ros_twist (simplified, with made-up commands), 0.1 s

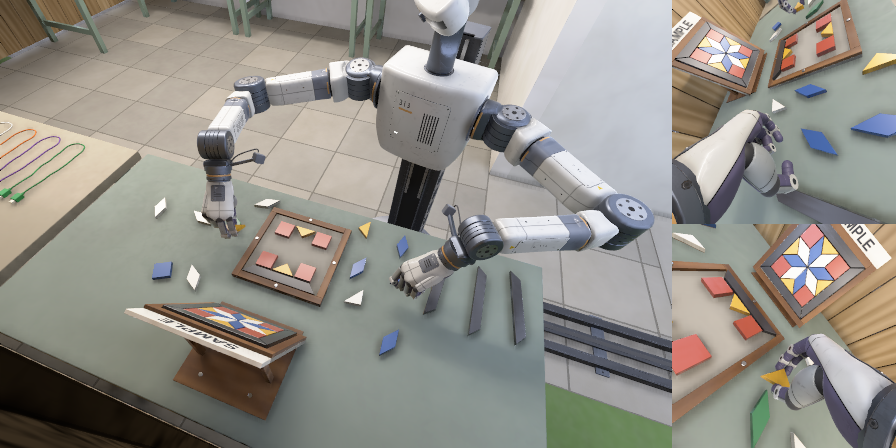R 633 -285 60, 0 -1 -100, 83 56 0, 19, tips 15 28 124, 24 63 125, 7 62 125, -10 43 56, -22 41 51. L 520 192 42, -1 2 -100, -67 74 2, 19, tips 17 -23 107, 17 -70 108, 6 -44 74, -10 -41 66, -21 -39 60. Base. Camera 972 234 786, -54 -31 -78, -53 85 3

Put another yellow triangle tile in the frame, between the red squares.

right_twist: {linear: {x: -0.045, y: 0.113, z: -0.004}, angular: {x: -0.02, y: -0.01, z: 1.34}}
right_gripper: {position: 0.005}
right_thumb: {thumb_x: 0.000, thumb_y: 0.000, thumb_z: 0.000}
right_index: {index_x: 0.000, index_y: 0.000, index_z: 0.000}
right_middle: {middle_x: 0.000, middle_y: 0.000, middle_z: 0.000}
right_ring: {ring_x: 0.000, ring_y: 0.000, ring_z: 0.000}
right_little: {little_x: 0.000, little_y: 0.000, little_z: 0.000}
left_twist: {linear: {x: -0.093, y: 0.175, z: -0.002}, angular: {x: 0.00, y: -0.02, z: -0.58}}
left_gripper: {position: 0.018}
left_thumb: {thumb_x: 0.000, thumb_y: 0.000, thumb_z: 0.000}
left_index: {index_x: 0.000, index_y: 0.000, index_z: 0.000}
left_middle: {middle_x: 0.000, middle_y: 0.000, middle_z: 0.000}
left_ring: {ring_x: 0.000, ring_y: 0.000, ring_z: 0.000}
left_little: {little_x: 0.000, little_y: 0.000, little_z: 0.000}
cmd_vel: {linear: {x: 0.000, y: 0.000}, angular: {z: 0.00}}
